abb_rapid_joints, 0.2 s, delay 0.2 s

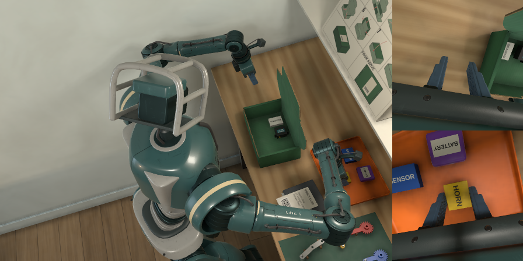R joints 71 39 -93 97 53 -76 87, 517 -195 23, 31 -14 -94, -38 -92 1, 40. L joints 52 58 -51 104 72 -85 18, 489 294 122, 22 -13 -97, -34 -94 5, 35. Torso joints 399. Base. Camera -161 -821 1591, 19 57 -80, 85 -50 -16
T_ROB_R: MoveAbsJ [71.0,38.9,-92.9,96.7,52.7,-75.9,87.4], vmax, fine, tool0;
T_ROB_R: g_MoveTo 39.8;
T_ROB_L: MoveAbsJ [52.3,58.5,-50.7,103.9,71.5,-85.5,17.6], vmax, fine, tool0;
T_ROB_L: g_MoveTo 34.7;
Set_torso [399.4];
Set_base [0.0,0.0,0.0];

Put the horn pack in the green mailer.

T_ROB_R: MoveAbsJ [72.0,39.7,-92.1,98.7,53.6,-77.7,87.6], vmax, fine, tool0;
T_ROB_R: g_MoveTo 27.1;
T_ROB_L: MoveAbsJ [52.3,58.6,-50.6,104.0,71.5,-85.5,17.6], vmax, fine, tool0;
